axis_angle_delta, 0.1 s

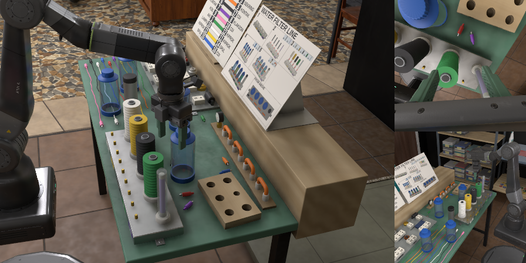R 520 -145 235, 1 0 -100, 53 -85 1, 70. Base. Camera 330 -1166 957, 21 80 -56, 97 -23 2

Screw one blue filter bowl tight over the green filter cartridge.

position: 2.2 4.5 -0.3; rotation: 0.03 0.02 1.00 16.5
base: 0.0 0.0 0.0
